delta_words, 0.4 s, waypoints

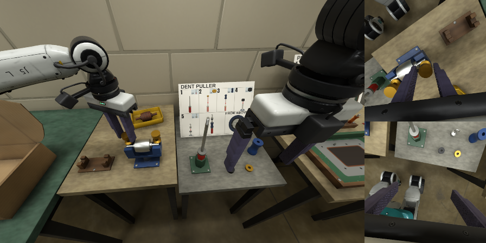R 173 262 149, 0 100 0, 99 0 12, 128. L -195 337 288, 0 100 0, -94 0 34, 40. Base. Camera 475, 0 68 73, 100 0 0

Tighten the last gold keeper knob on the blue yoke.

R right 0 L away 1 ccw 49 B499500500
